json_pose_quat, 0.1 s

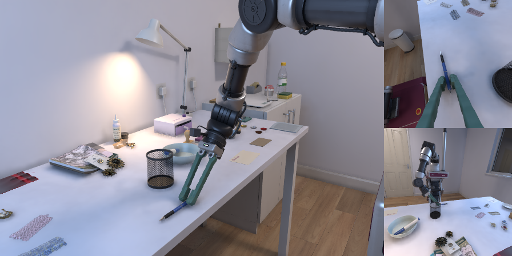R 601 -70 19, 8 63 -77, 99 -13 0, 10. Camera 150 550 444, 55 -78 -29, -82 -57 0
{"arm": {"position": [0.601, -0.070, 0.019], "rotation": [0.224, -0.707, -0.621, -0.253], "gripper": 0.010}}

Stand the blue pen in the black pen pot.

{"arm": {"position": [0.601, -0.070, 0.023], "rotation": [0.224, -0.707, -0.621, -0.252], "gripper": 0.007}}
